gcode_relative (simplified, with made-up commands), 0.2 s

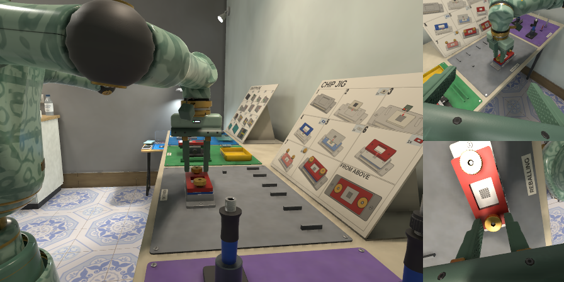R 494 -263 52, 0 0 -100, -92 39 0, 33. L 399 -8 280, 38 -78 -50, -93 -31 -21, 110. Camera 266 -801 220, 44 88 -18, 90 -44 2

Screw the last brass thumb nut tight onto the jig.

T1 G91 G1 X0.9 Y-0.1 Z5.2
